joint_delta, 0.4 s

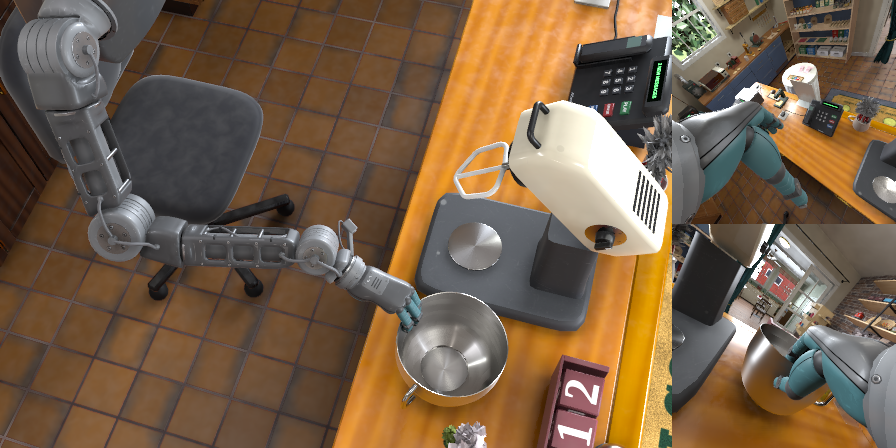R joints 16 33 -19 83 -3 -37 46, 669 -390 129, 42 -10 -90, 88 -21 43, 0, tips 17 37 123, 20 53 124, 5 50 123, -13 50 121. L joints 138 14 -114 64 -74 98 -80, 602 109 664, 5 -23 -97, -55 -82 17, 96, tips 15 12 123, 21 -106 124, 4 -106 125, -13 -107 122. Torso joints 726. Camera 789 -991 1593, -18 45 -87, 96 27 -6

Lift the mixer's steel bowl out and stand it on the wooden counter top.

R496494503494482512506500t496534482i499481490m500494496r502492496
